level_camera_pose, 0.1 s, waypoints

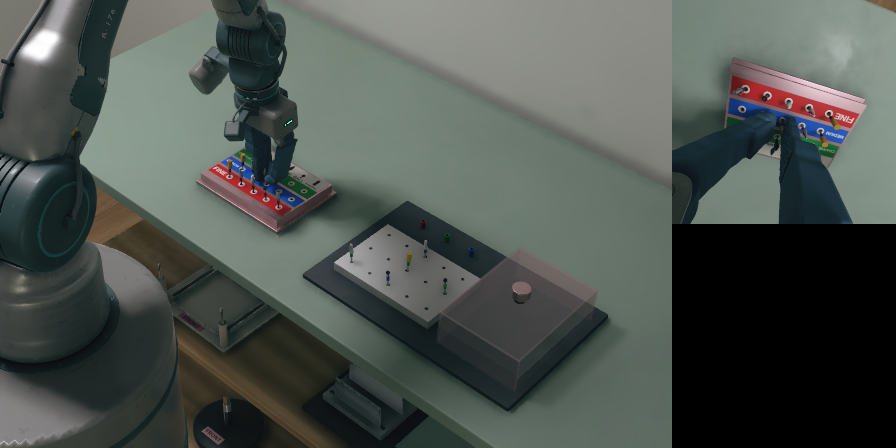R -97 1039 1357, 5 100 5, -73 0 68, 12. Camera 1081, 1 64 77, 100 -1 0
R476760589505600505427500568012

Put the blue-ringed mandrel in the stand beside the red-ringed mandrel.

R476752589504600505427500569015
